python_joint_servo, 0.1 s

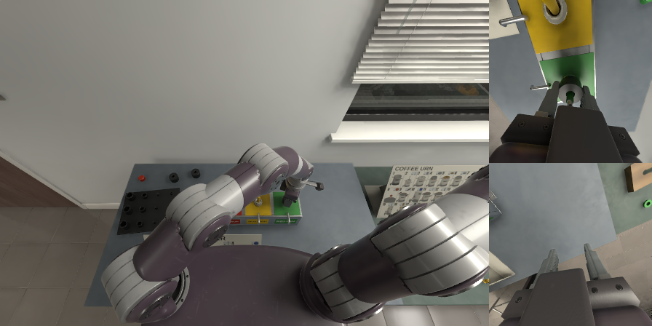R joints 65 19 47 108 2 5 -51, 178 -439 983, 1 -1 -100, -28 -96 0, 52. L joints -48 64 16 62 0 38 119, 392 -183 936, 0 1 -100, 94 -34 -1, 42. Torso joints 869. Base. Head 0 55. Camera 14 -4 1734, 57 0 -82, 0 -100 0
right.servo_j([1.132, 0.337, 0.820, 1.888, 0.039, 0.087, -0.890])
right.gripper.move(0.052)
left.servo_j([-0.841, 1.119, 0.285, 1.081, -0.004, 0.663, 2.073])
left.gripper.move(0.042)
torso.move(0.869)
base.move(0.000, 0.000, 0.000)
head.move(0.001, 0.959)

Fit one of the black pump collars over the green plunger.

left.servo_j([-0.841, 1.137, 0.284, 1.069, -0.004, 0.659, 2.073])
left.gripper.move(0.037)
head.move(0.004, 0.960)
